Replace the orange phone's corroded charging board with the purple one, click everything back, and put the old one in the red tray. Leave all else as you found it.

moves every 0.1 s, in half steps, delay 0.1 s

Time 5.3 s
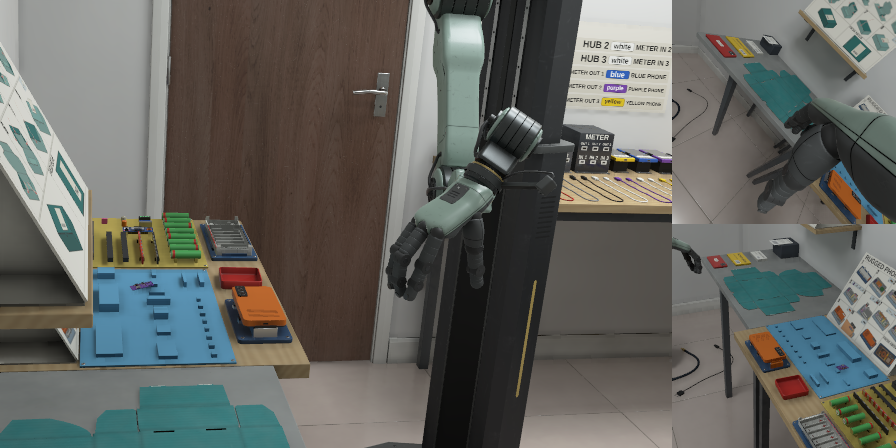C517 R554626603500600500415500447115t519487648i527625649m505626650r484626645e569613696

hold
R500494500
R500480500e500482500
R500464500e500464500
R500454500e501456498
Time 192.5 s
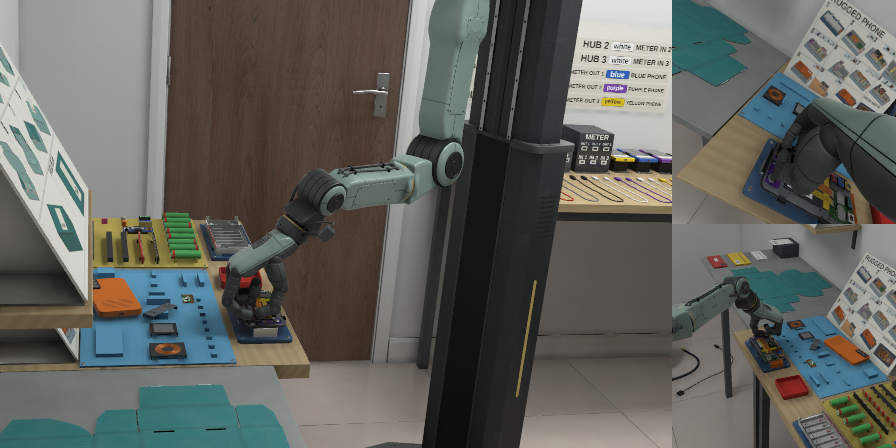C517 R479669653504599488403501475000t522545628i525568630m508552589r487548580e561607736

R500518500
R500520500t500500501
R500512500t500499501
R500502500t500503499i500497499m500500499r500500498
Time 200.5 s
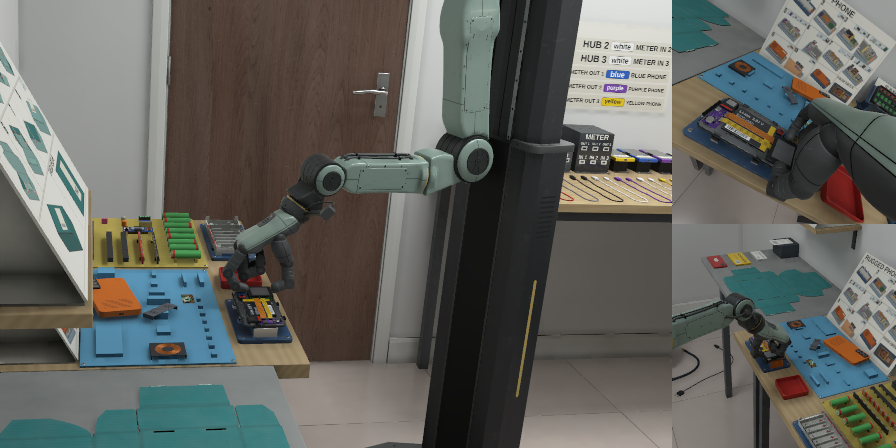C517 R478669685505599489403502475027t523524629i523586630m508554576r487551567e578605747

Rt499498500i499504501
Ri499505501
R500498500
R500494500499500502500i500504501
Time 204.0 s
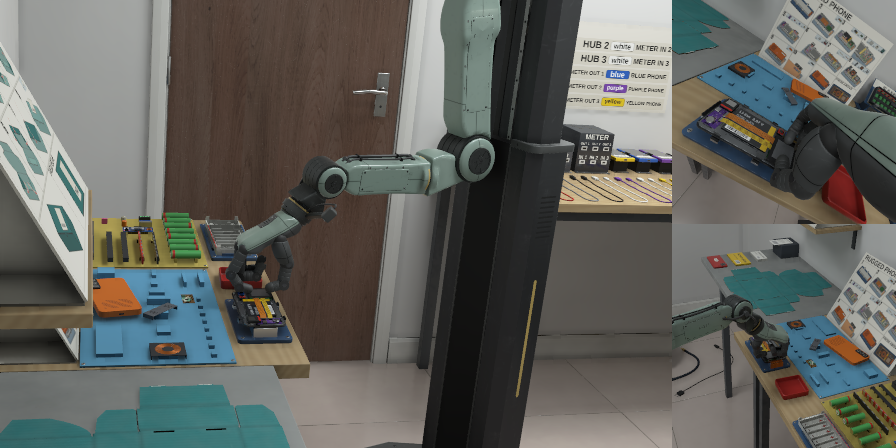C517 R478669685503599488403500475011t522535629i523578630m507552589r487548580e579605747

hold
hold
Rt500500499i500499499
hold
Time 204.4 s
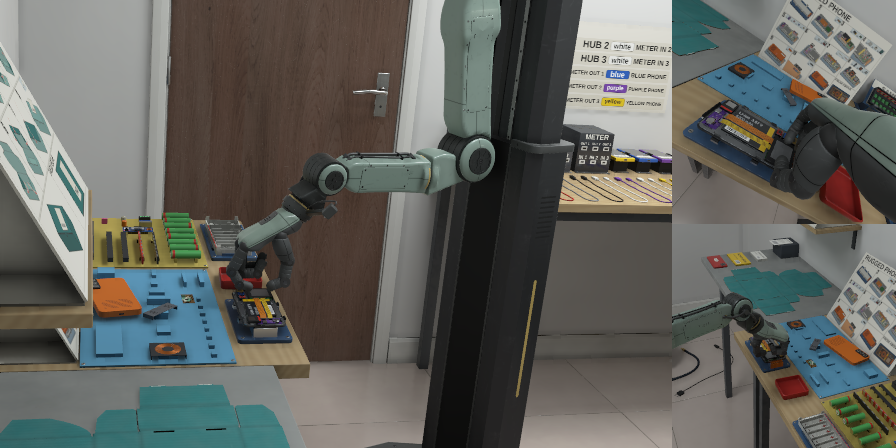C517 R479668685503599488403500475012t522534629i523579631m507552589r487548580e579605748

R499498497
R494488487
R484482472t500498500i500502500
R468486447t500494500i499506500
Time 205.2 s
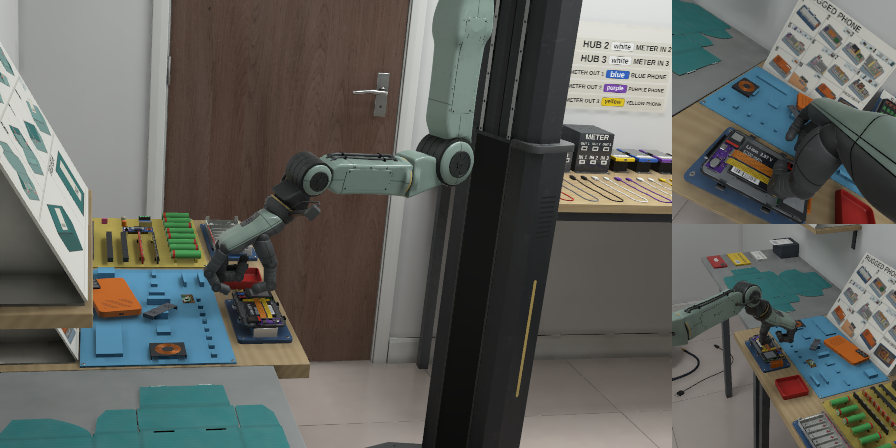C517 R468665667504599489403501476028t522524630i522589631m507552589r487548580e560607736

R450496414
R450498414t500498502
R449498416500500500500t500499501
R449498416
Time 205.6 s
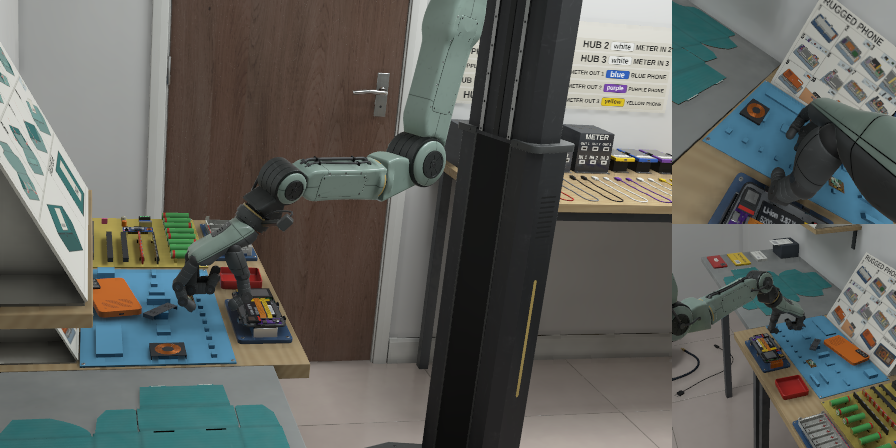C517 R457665648504599490403502476037t519518636i520594638m508553589r487548580e545603721

R449500416t501500500
R454512423
R460522436500500500500
R478530462
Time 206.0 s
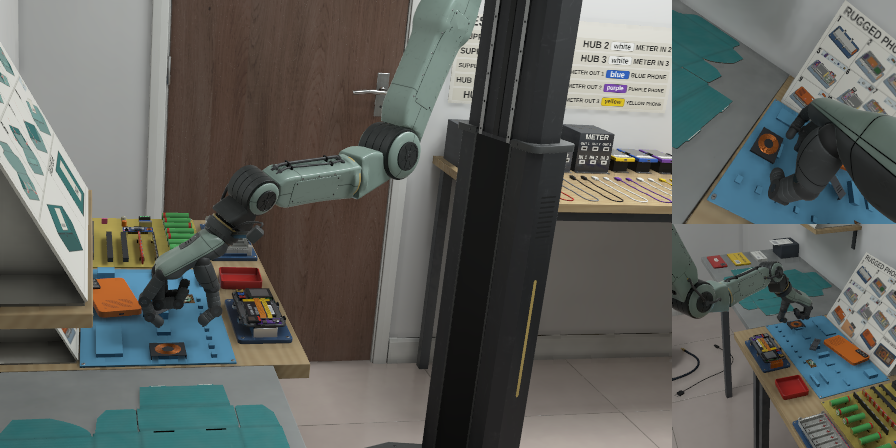C517 R447667630505599491403502476036t520518636i520594638m508553589r487548580e531595706

R491530483499500502500
R499520497
hold
R501500503
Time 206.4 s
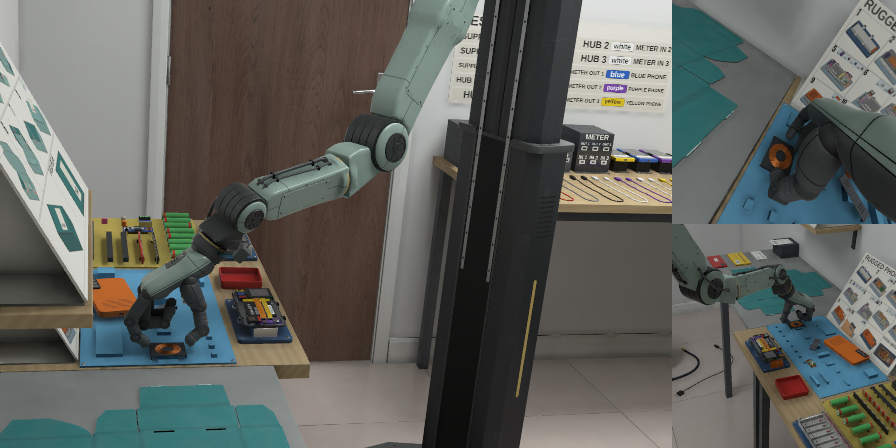C517 R445672626505599491403502475036t520518636i520594638m508553589r487548580e529593703

hold
hold
hold
R500510500
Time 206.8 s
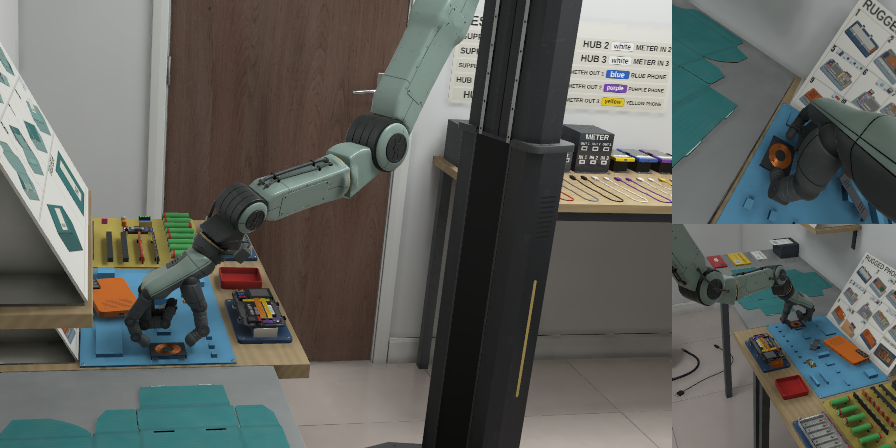C517 R445672627504599491403502475036t520518636i520594638m508553589r487548580e529593703

R502520501501500498500t501502497i501498497
Rt502505493i502495493
R499504502t501505493
Rt500502500i500499500
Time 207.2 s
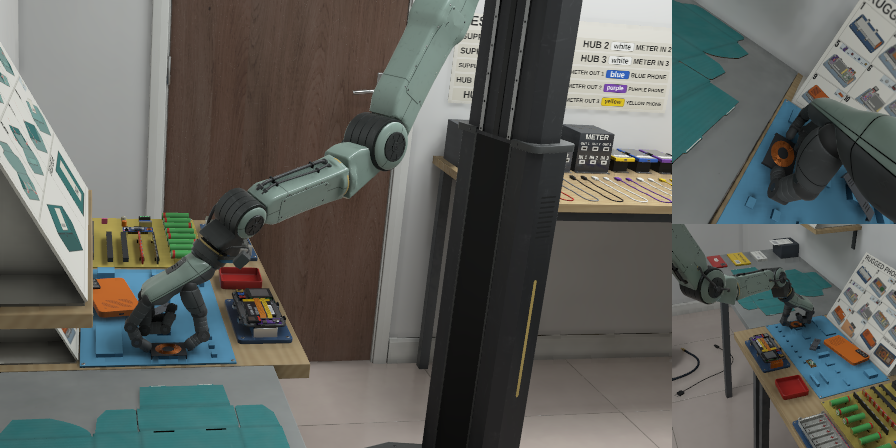C517 R445675627505599491403503476032t522521632i522591632m508553589r487548580e528593702

Rt499504501i500495501m500500497r500500497
Rt500507501i501491500m500499496r500500496
Rm500500496
R501496498t501508498i501492497m500500496r500500497
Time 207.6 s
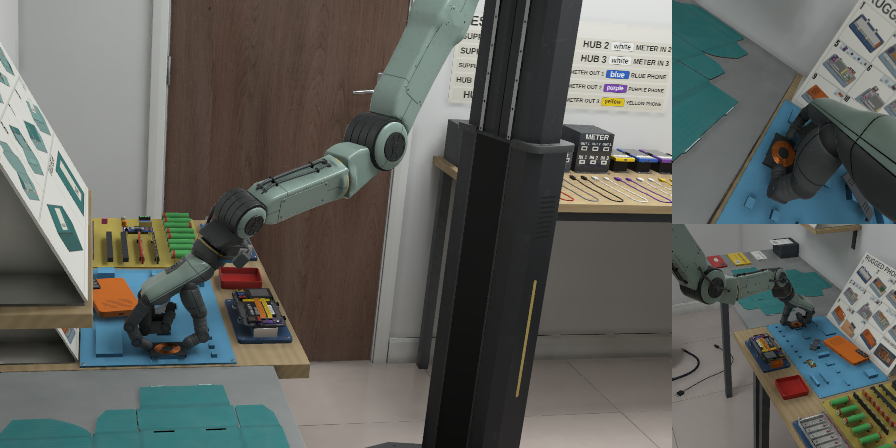C517 R445675627505599491403503476031t521522633i522591634m508552586r487548576e528593702

R501490498m500500496r500500497
R500486500499500502500m500500496r500500497
R500486500i501492498m500500496r500501497
R500492500t499508498m500500496r500501497
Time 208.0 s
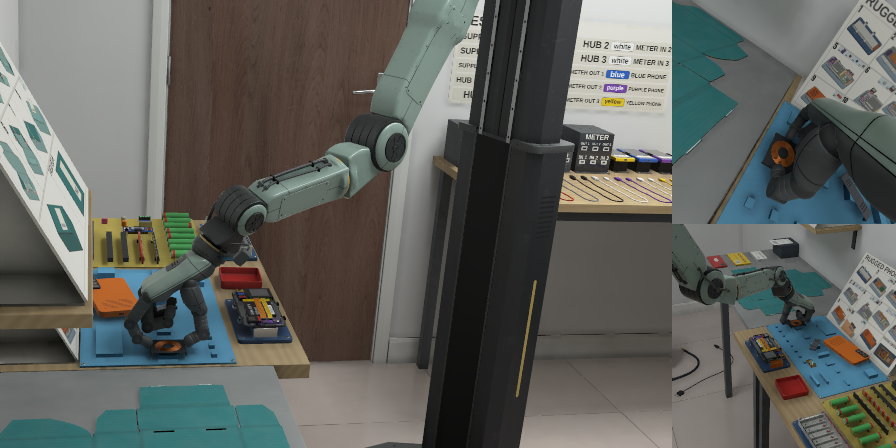C517 R445673627504599491403502476031t522521633i521591633m508552581r487548573e529594703

hold
Rm500501497r500501497
hold
R502496501
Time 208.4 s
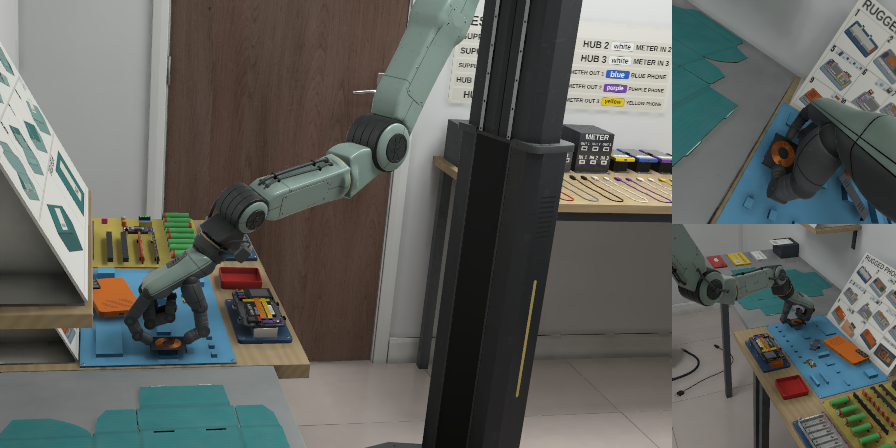C517 R445672627504599491403502475032t521521633i521591633m508553577r487550569e529593703

R507478508m500501499r500502499
R515462518
R535466540
R555478561
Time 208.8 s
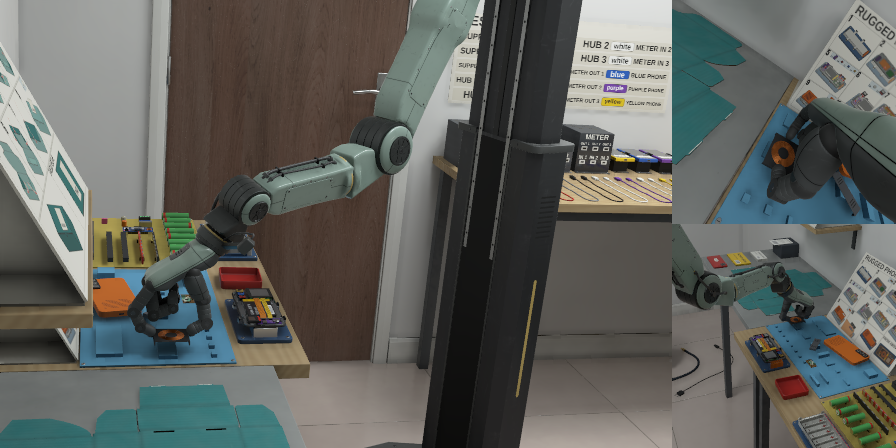C517 R447666630504599490403501476032t521521633i521591633m508554576r487552568e535598709

R568492575
R571498582
R573502585
R574502584
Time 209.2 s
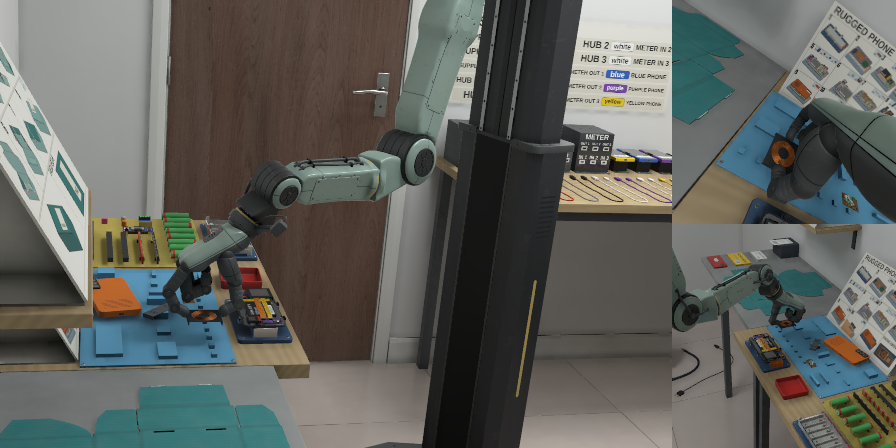C517 R461664646504599490403501476032t521521633i521591633m508554576r487552568e551605726

R572504580
R568504578
R554504563
R538508542
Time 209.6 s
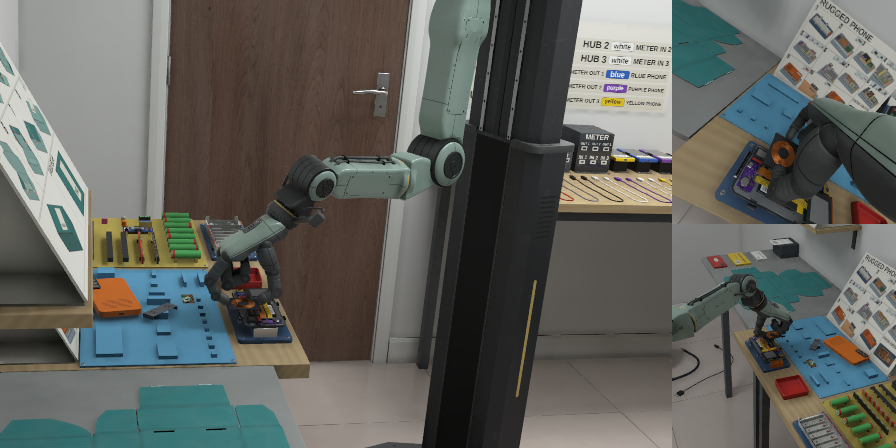C517 R478665665504599490403501476032t521521633i521591633m508554576r487552568e566607741

R519508520
R505504507
hold
hold
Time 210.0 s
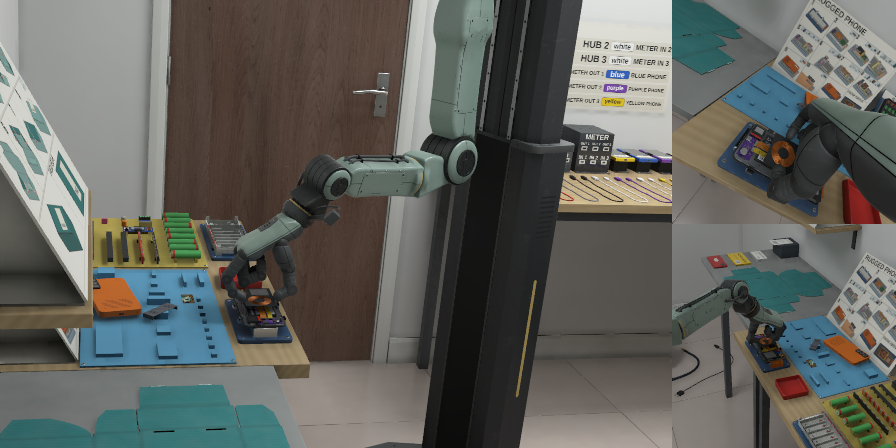C517 R480665668504599490403502476032t521521633i521591633m508554576r487552568e569606743

R502508501
R502516501
R500518500
R500514500
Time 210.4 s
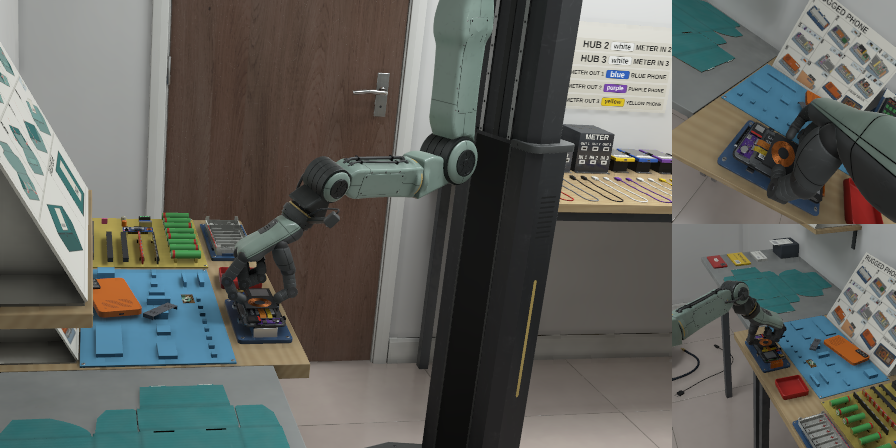C517 R480668668504599491403502475032t521522633i521591633m508554576r487552568e569606743

R500512500
R502516501
R502520501
R502520501
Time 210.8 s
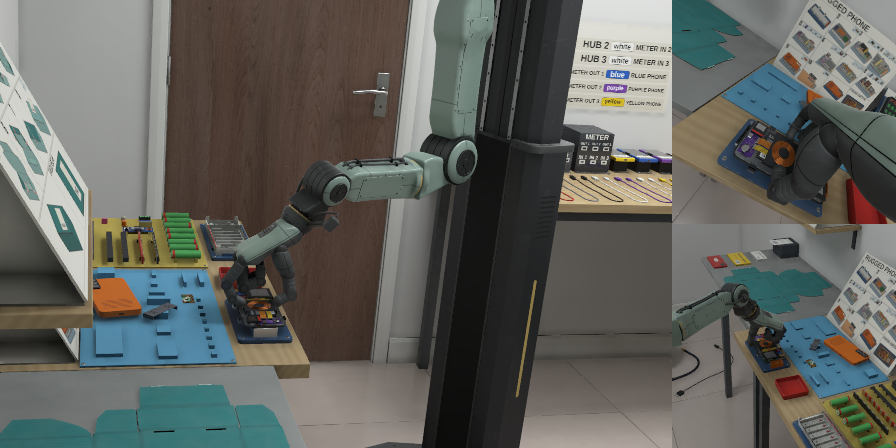C517 R480669668504599490403501476033t521521632i521590632m508554576r487552568e569606743

R502510501
R502500501
R502498501
hold
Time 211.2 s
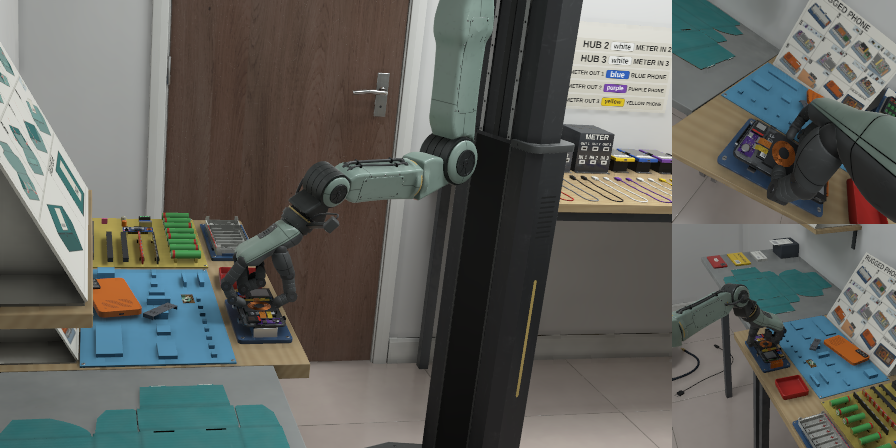C517 R480669668504599491403502476033t521521632i521590633m508554576r487552568e569607743

hold
R502498501t501504499i501496499
R500494500t500499500i500499500
R498480499500498500500t500499501i500500501
